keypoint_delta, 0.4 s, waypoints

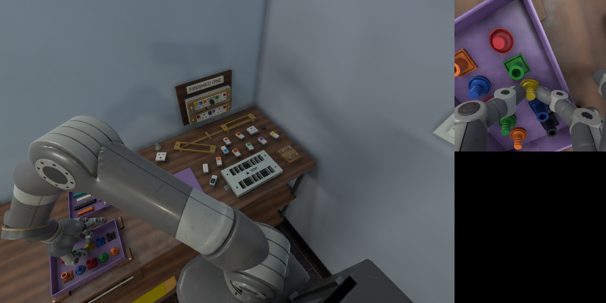R -525 810 224, 0 100 7, -2 -7 100, 13, tips 0 -19 176, 30 94 176, 0 17 178, -30 95 176. Base. Camera 843, 0 76 65, 100 0 0

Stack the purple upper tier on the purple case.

R500498500500501494500500505t500497500i500524487m500503500r500520489 B500500500
